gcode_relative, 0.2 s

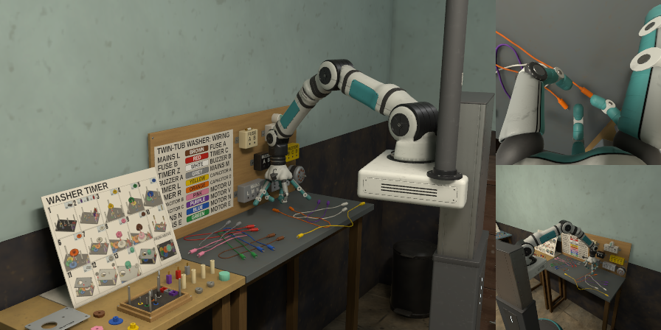R 613 -309 49, -5 5 -100, 74 -67 -7, 40, tips 0 -28 133, 113 -37 129, 17 23 133, -16 23 133, -112 -36 130. Base. Camera -268 1811 721, 42 -88 -22, -90 -43 0

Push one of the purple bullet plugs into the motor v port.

G91 G1 X-0.3 Y0.2 Z-0.1 A-0.1 B-0.2 C0.2 S39.9
